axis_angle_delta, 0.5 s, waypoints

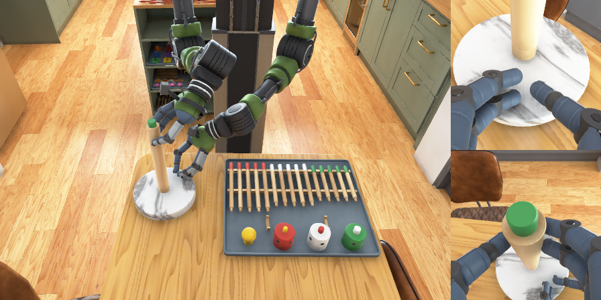R 593 -223 1189, 16 -72 -67, -98 -22 0, 26, tips 0 -22 145, 12 21 147, -12 21 147. L 538 -186 1000, 63 -54 -56, -66 -75 -1, 7, tips 0 13 145, 12 -12 147, -12 -12 146. Base. Camera 1237 -33 1762, -72 -2 -69, -3 100 0

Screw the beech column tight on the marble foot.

right position: 0.0 -0.1 -0.1; rotation: 0.00 -0.02 1.00 10.6; gripper: 3.5; thumb: 0.0 -0.4 0.0; index: 0.0 0.5 0.0; middle: 0.0 0.5 0.0
left position: -0.1 0.2 -1.6; rotation: 0.33 0.94 -0.02 1.5; gripper: 1.7; thumb: 0.0 0.1 0.1; index: 0.0 -0.1 0.0; middle: 0.0 -1.9 0.6
base: 0.0 0.0 0.0
